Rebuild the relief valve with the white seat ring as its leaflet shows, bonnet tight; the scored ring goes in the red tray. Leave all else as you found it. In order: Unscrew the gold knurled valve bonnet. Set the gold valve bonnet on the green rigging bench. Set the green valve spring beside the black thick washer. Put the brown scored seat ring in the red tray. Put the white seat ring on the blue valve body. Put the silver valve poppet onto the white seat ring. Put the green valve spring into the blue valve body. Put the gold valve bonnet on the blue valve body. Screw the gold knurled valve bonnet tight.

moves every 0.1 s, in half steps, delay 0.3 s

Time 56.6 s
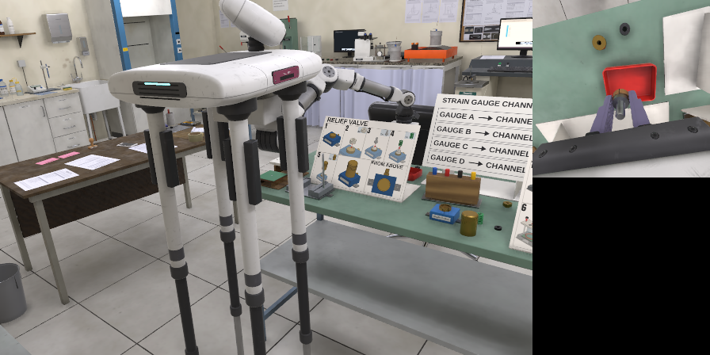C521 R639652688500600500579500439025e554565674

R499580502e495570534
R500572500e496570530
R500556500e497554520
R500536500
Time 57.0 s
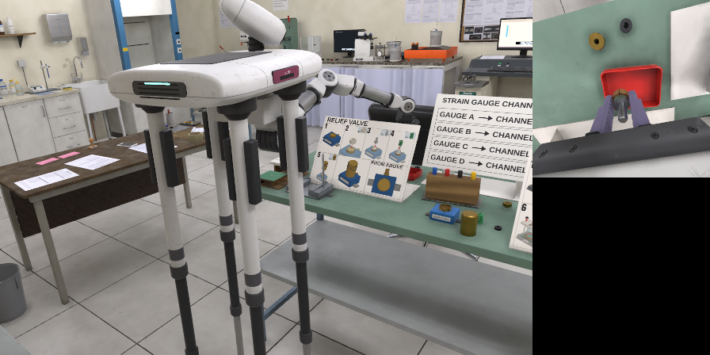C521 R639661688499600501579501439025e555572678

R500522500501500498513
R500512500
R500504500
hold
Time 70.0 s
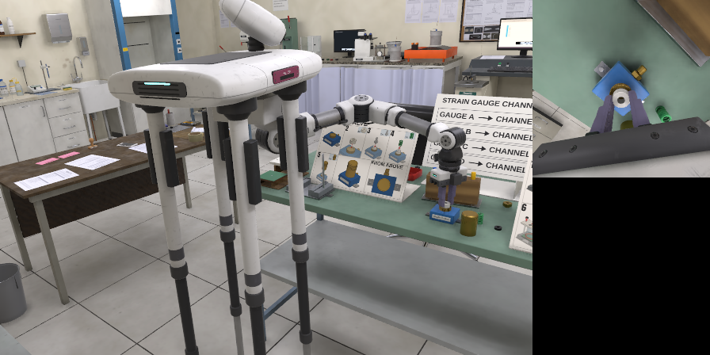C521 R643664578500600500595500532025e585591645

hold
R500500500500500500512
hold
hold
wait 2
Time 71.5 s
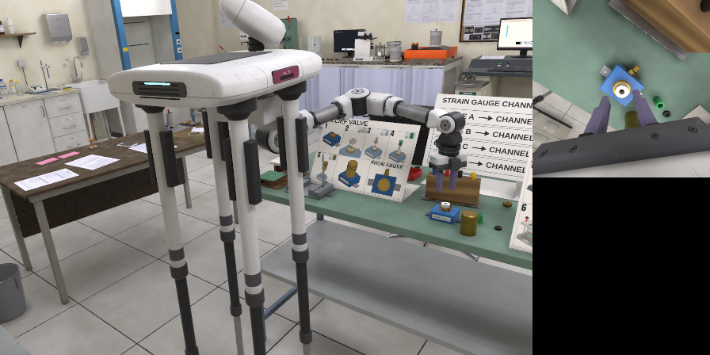C521 R643652580500600500598500522037e583585647

R488424574499516502500
R489428577500516500500
R490432581500516500500
R488436585502516501500
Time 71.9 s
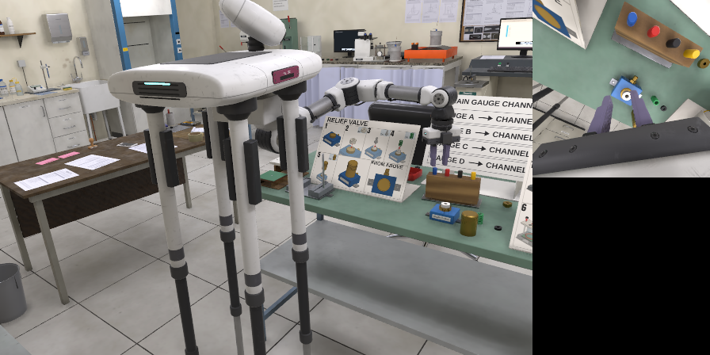C521 R641631595500600500600500508030e576576656

R490440587501516503500
R489444589499516502500
R488448591500516500500
R489454595500516500500
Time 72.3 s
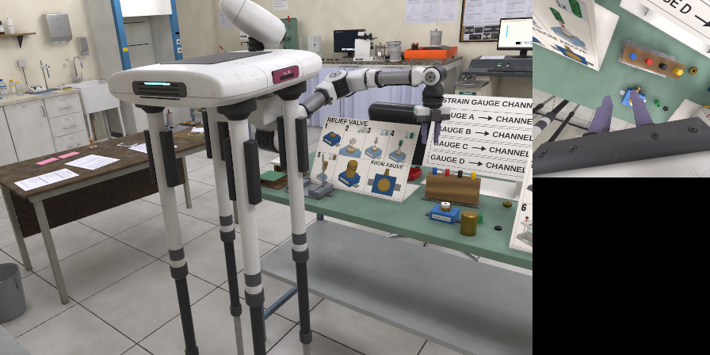C521 R638617613500600500600500496030e567570665

R490462598500516500500
R492472601500516500500
R493484601500516500500
R495496604500516500500
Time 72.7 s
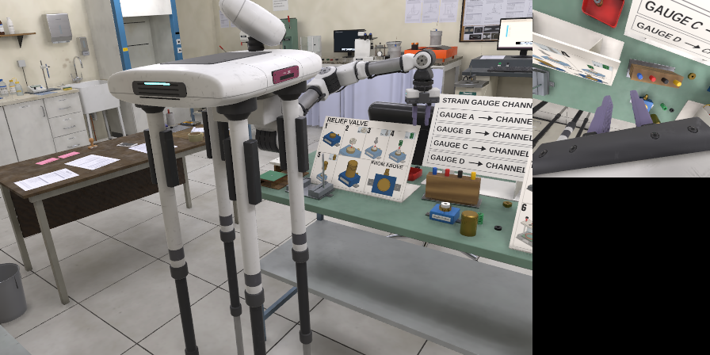C521 R636607630500600500599500485030e558567672

R499510605502516501500
R501522604502516501500
R505534599500516500500
R507548591500514500500
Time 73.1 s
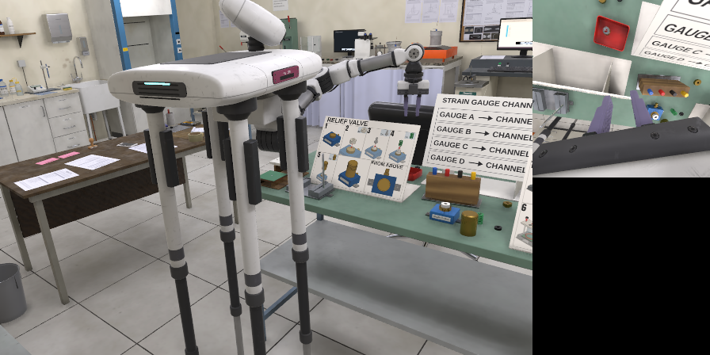C521 R635603655500600499596500472030e551568678

R510564577502516501500
R510580565502516501500
R510590552500516500500
R509596541500516500500
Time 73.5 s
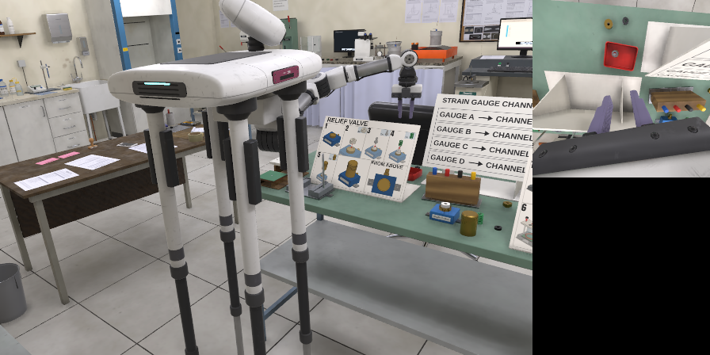C521 R636610674500600499592500462030e549573683

R508600526501516498500
R506604515501516498500
R501594509500516500500
R501578504500516500500e499546508
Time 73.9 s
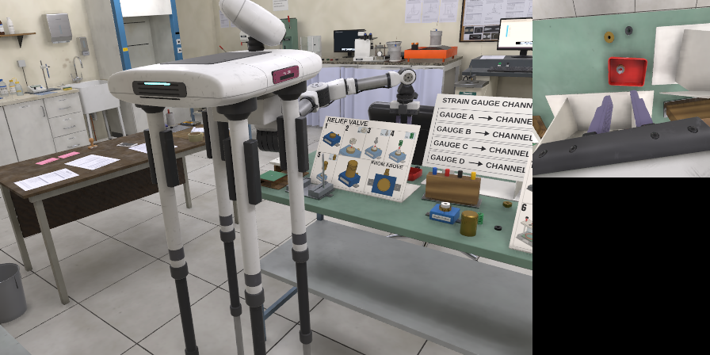C521 R639631687499600500586500450030e549583686

R500552500501512498500
R501522498
hold
hold
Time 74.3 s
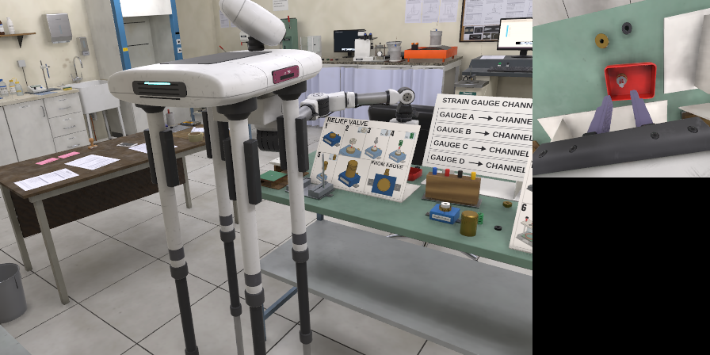C521 R639650688500600499580500440030e549594688

hold
hold
Re501474496
Re503446491
Re505434485
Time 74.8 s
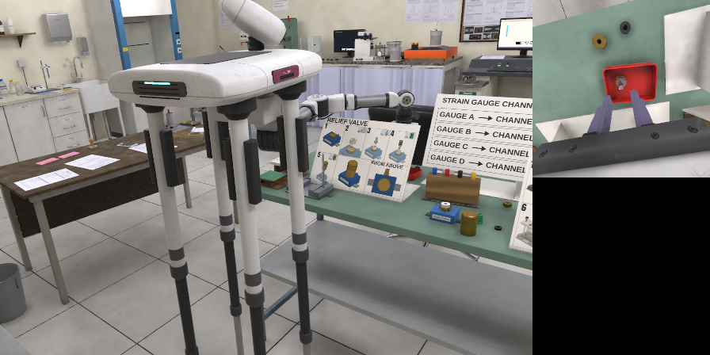C521 R639652688500600500579500439030e548595689

R502498501e506436481
R502498501500502500500e508440477
Re511444474
R500498500500500500500e512446470
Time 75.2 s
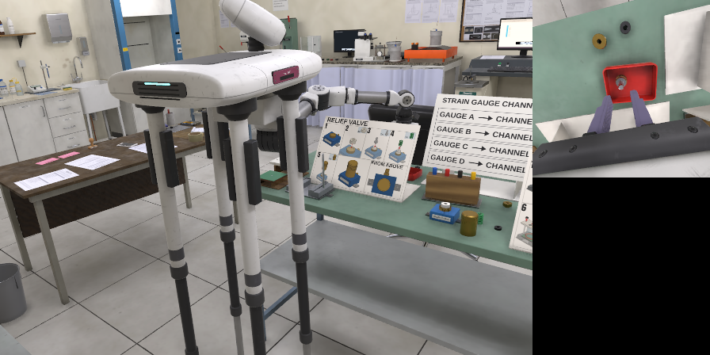C521 R639652688500600500579500439030e549586687

Re513448468
Re515454467
Re516458465
hold
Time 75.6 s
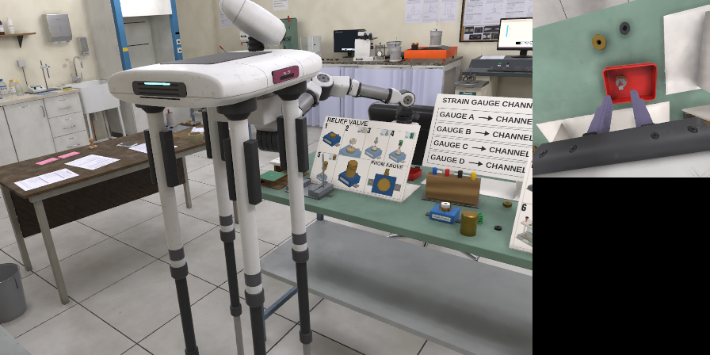C521 R639652688500600500579500438030e551574682

hold
hold
R499528502
R497556501e499542523
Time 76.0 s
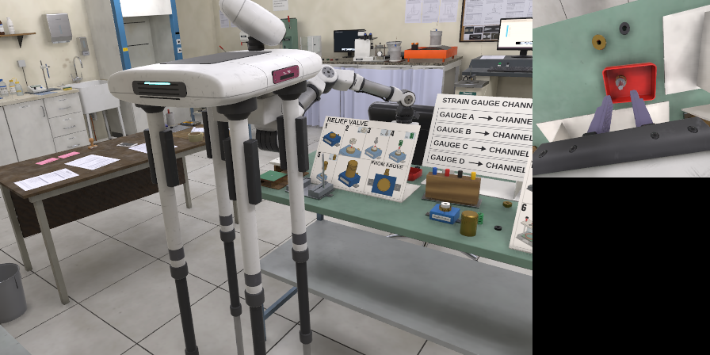C521 R639652688500600500579500439030e554566675

R497572501e496560532
R497572501e496562530
R500554500e497548520
R500534500e498532512
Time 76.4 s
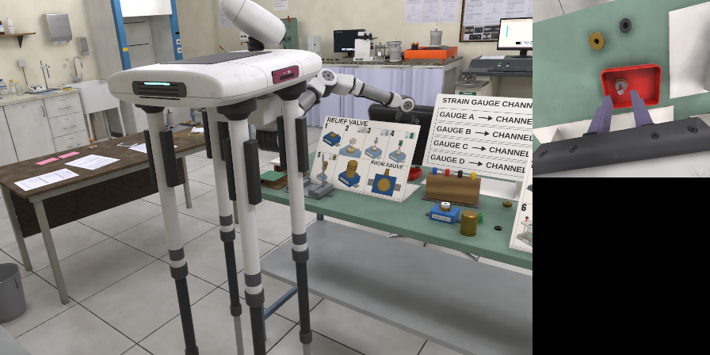C521 R639657688500600500579500438030e554570677

R501516498e499512504
Re499504502
hold
R500500500502500501478
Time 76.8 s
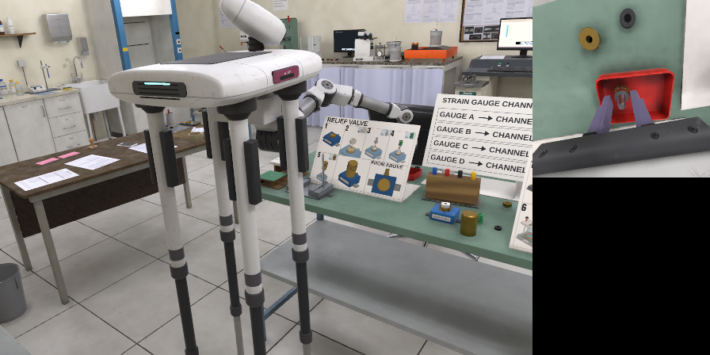C521 R639669688500600500579500438030e554580682

hold
hold
hold
hold
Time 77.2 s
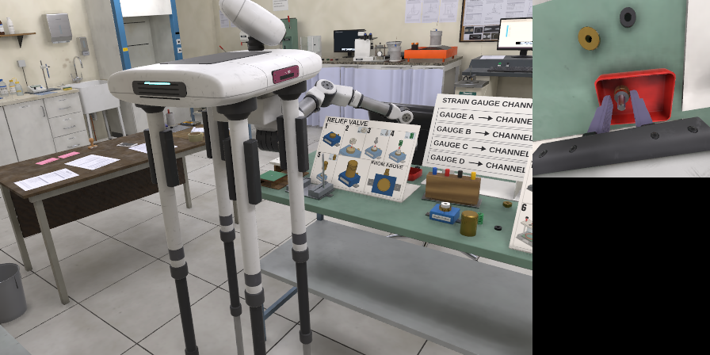C521 R639670688500600500579500438030e554581682

R500500500500500500496
R500500500500500500496
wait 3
R500484500500494500500e490500505
R500462500500486500500e487498508
R500434500500484500500
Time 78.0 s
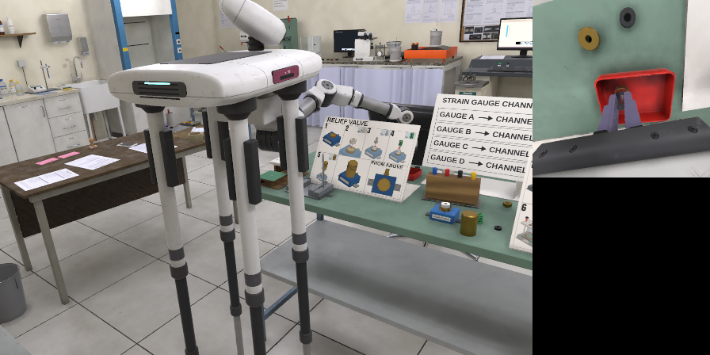C521 R639670688500600501579501438011e554581682

R498412499500486500500
R499396496498486499500e482464498
R498390493498484499500e482476502
R496388488500484500500e485486506
